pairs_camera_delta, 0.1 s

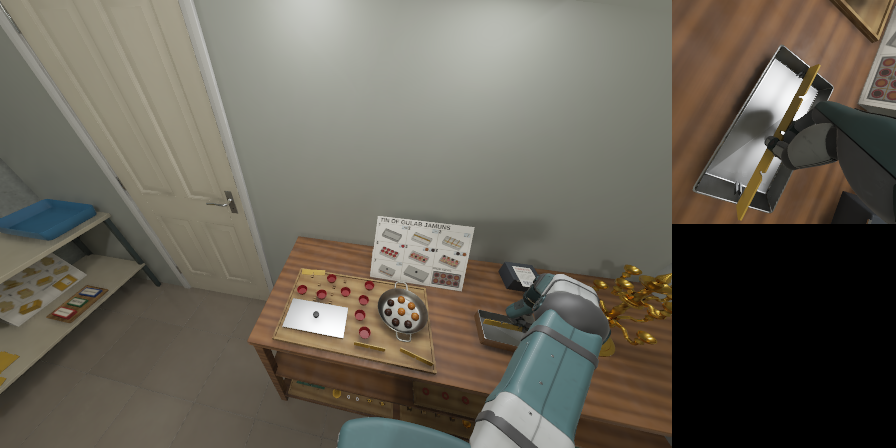R 709 382 835, 59 74 31, -66 23 72, 0, tips 36 52 117, 21 48 121, 6 40 64. Base. Camera 890, 0 -78 -63

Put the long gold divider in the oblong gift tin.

position x=+0 y=+10 z=+8 rotation rx=-0.1 ry=+0.1 rz=-0.1 thumb thumb_x=-6 thumb_y=+5 thumb_z=-2 index index_x=+0 index_y=-2 index_z=-2 middle middle_x=+0 middle_y=+0 middle_z=+0 | base forward=+0 left=+0 turn_left=+0.0
